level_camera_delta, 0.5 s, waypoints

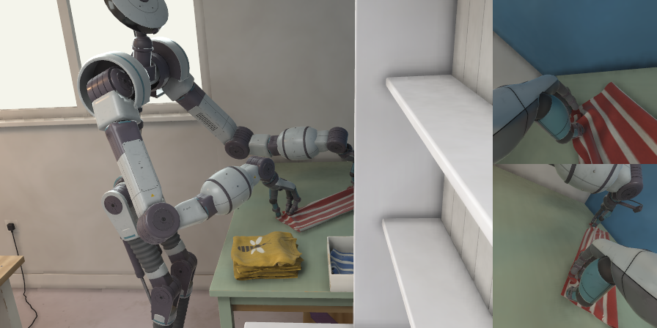R 87 877 1793, 1 100 0, 81 -1 59, 33, tips 22 31 153, 30 85 155, 6 84 154. L 436 879 2019, 0 100 0, -81 0 -58, 35, tips 22 -30 153, 30 -87 154, 6 -85 154. Base. Camera 1685, -2 35 94, 100 7 0

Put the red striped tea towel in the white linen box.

R497498497500500500505t499497500i500501500m500502501 L503499501500500500504t500503500i500500500m500498500 B500500500
